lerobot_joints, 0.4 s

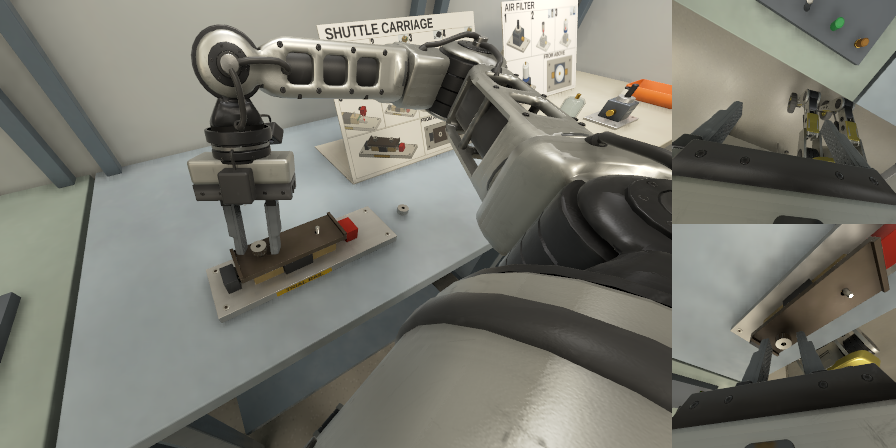R joints 92 50 -83 117 -69 91 -69, 341 -142 72, -22 20 -96, -68 -74 0, 36. L joints 126 86 -93 130 -66 113 -131, 270 330 155, 1 1 -100, 0 -100 -1, 110. Torso joints 348. Base. Head -44 45. Camera 98 -57 344, 51 -49 -71, -69 -72 0
{"right_j1.pos": 92.1, "right_j2.pos": 50.3, "right_j3.pos": -82.5, "right_j4.pos": 116.6, "right_j5.pos": -68.6, "right_j6.pos": 91.5, "right_j7.pos": -69.3, "right_grip.pos": 32, "left_j1.pos": 125.8, "left_j2.pos": 85.6, "left_j3.pos": -93.0, "left_j4.pos": 130.5, "left_j5.pos": -66.1, "left_j6.pos": 112.6, "left_j7.pos": -130.5, "left_grip.pos": 100, "t1.pos": 348.5, "forward.pos": 0.0, "left.pos": 0.0, "turn_left.pos": 0.0, "pan.pos": -44.0, "tilt.pos": 44.9}

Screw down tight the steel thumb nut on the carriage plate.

{"right_j1.pos": 96.6, "right_j2.pos": 45.9, "right_j3.pos": -84.7, "right_j4.pos": 123.8, "right_j5.pos": -79.1, "right_j6.pos": 95.0, "right_j7.pos": -63.0, "right_grip.pos": 32, "left_j1.pos": 125.7, "left_j2.pos": 85.6, "left_j3.pos": -93.0, "left_j4.pos": 130.4, "left_j5.pos": -66.1, "left_j6.pos": 112.6, "left_j7.pos": -130.5, "left_grip.pos": 100, "t1.pos": 348.4, "forward.pos": 0.0, "left.pos": 0.0, "turn_left.pos": 0.0, "pan.pos": -43.9, "tilt.pos": 44.9}
